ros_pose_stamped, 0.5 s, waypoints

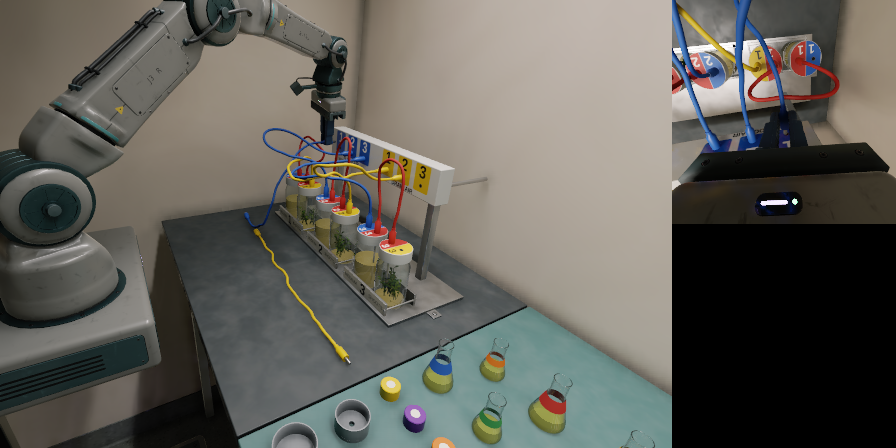R 674 275 265, 10 15 -98, 1 99 15, 12. Base. Camera 166 -609 495, 48 76 -43, 86 -51 6
pose: {position: {x: 0.6737, y: 0.2748, z: 0.2651}, orientation: {x: 0.009, y: 0.996, z: 0.076, w: 0.049}}
gripper: {position: 0.0122}
base: {forward: 0.0000, left: 0.0000, turn_left: 0.000}

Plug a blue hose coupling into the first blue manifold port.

pose: {position: {x: 0.6809, y: 0.2784, z: 0.2443}, orientation: {x: 0.009, y: 0.996, z: 0.077, w: 0.048}}
gripper: {position: 0.0003}
base: {forward: 0.0001, left: 0.0000, turn_left: 0.000}
